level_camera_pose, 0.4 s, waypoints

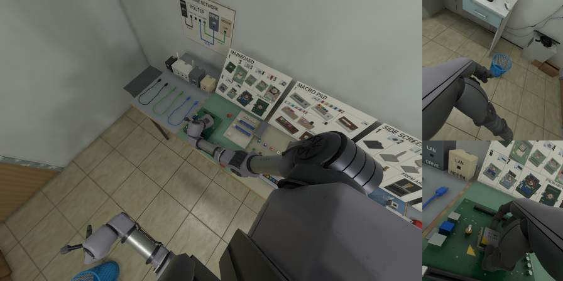R -45 849 461, -10 97 23, 69 -9 72, 19, tips 16 22 109, 23 68 111, 5 44 63, -12 42 56, -28 39 51. L -513 709 -183, -70 65 30, 2 -41 91, 96, tips 15 12 123, 26 -105 124, 5 -106 125, -16 -106 122, -40 -102 103. Base. Camera 875, 0 93 36, 100 0 0
R489712365490597523569491572019t500500500i500500500m500500500r500500500l500500500 L372677204430565530502459591096t500500500i500500500m500500500r500500500l500500500 B500500500

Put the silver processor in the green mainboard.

R489712365490597523569491572004t501507498i500493497l500500501
